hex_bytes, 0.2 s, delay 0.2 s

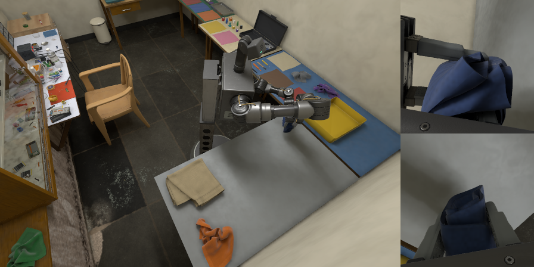R 661 1139 841, 0 100 0, -98 0 18, 48. L 666 1134 848, -18 14 -97, 3 99 14, 11. Base. Camera 2038, 1 83 56, 100 -1 0

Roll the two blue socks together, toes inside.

8058017FD7FB8077FF9AB800800800800800800E70800800800
